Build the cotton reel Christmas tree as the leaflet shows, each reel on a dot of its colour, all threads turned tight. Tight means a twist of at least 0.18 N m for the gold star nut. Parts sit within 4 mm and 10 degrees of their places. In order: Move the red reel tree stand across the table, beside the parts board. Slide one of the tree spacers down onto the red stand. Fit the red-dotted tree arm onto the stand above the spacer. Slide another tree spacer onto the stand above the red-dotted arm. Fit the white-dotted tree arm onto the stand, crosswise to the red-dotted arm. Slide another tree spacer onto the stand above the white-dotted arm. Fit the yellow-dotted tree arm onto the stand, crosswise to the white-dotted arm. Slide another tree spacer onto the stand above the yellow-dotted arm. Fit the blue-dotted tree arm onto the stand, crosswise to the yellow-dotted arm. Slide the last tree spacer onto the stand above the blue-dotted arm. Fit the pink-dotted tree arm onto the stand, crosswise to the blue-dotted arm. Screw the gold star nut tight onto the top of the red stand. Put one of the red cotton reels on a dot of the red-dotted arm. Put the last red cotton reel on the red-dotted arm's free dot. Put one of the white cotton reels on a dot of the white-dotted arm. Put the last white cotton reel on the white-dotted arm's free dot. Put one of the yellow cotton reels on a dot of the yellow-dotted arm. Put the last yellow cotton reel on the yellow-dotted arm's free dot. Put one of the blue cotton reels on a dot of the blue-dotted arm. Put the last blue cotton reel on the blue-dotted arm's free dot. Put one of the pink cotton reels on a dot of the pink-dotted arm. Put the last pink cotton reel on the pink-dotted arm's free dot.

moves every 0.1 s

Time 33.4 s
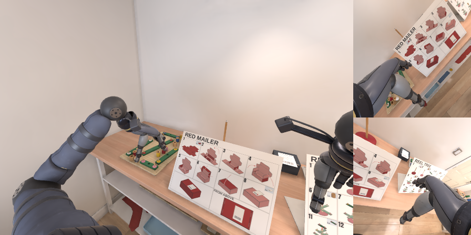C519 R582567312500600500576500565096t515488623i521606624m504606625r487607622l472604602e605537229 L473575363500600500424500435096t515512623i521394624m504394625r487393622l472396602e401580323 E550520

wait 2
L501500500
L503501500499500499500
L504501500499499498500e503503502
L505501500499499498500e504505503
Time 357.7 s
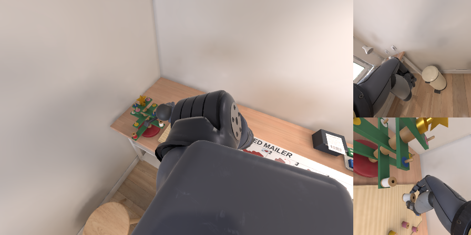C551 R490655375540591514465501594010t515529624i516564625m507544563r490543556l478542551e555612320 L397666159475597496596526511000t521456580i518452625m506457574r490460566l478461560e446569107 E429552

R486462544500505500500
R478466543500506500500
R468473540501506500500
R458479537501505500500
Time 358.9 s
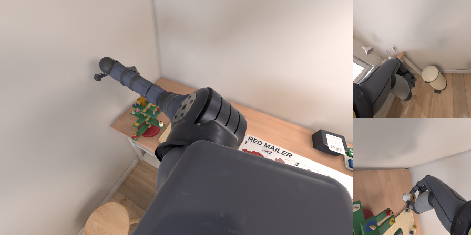C551 R437627413542590505487500599011t515529624i516564625m507545563r490543556l478542551e487600349 L397666159475597496596526511000t521456580i518452625m506457574r490460566l478461560e446570107 E429552

R475502472501503500500
R483512468501502500500
R489524469500501501500
R494537473499501501500e503516486
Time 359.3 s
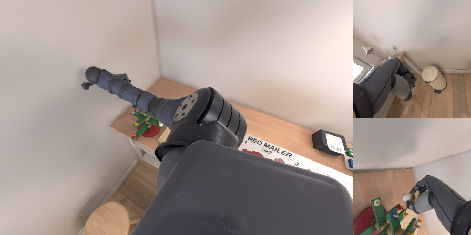C551 R426631400542591505491499600011t515529624i516564625m507545563r490543556l478542551e481604343 L397666159475597496596526512000t521456580i518452625m506457574r490460566l478461560e446570107 E429552

R498548480500501500500
R500548488500501500500
R500538494
R500522498
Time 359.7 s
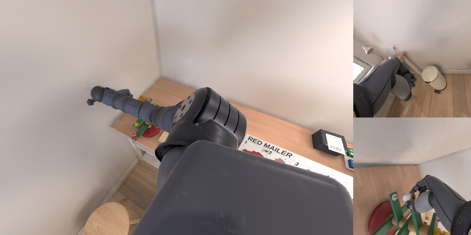C551 R425649394542591504492500600011t515529624i516564625m507545563r490543556l478542551e482610338 L397666159475597496596526511000t521456580i518452625m506457574r490460566l478461560e446570107 E429552

R500509500
R500501500500500500500
R500499500
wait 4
R500501500
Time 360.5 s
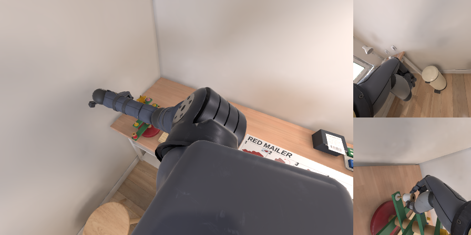C551 R425653393542591504492500600011t515529624i516564625m507545563r490543556l478542551e482611337 L397666159475597496596526512000t521456580i518452625m506457574r490460566l478461560e446570107 E429552

R500503500
R500505500
R500506501
R500506500499500500500
